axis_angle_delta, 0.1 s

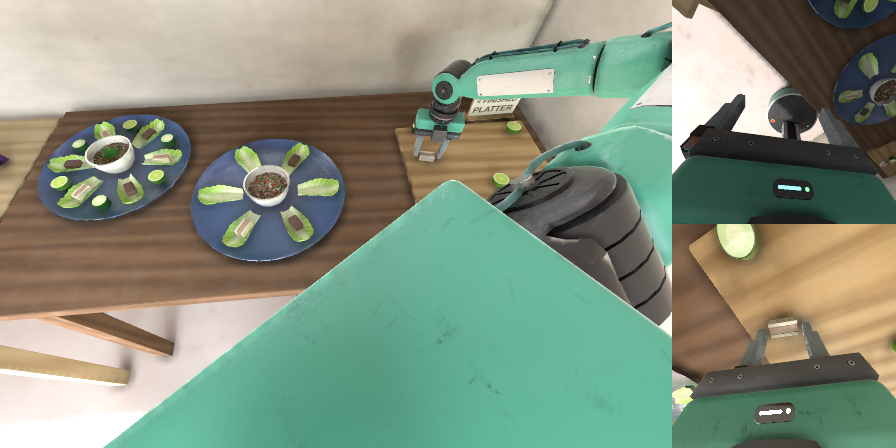R 407 -632 45, 1 0 -100, -75 -66 -1, 52. L 609 202 351, 0 0 -100, 0 -100 0, 110. Head -40 58. Camera 107 -46 643, 40 -34 -85, -64 -77 0

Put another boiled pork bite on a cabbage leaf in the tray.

right position: 0.0 -0.1 -0.9; rotation: -0.76 -0.64 0.11 0.1
left position: 0.0 0.0 0.0
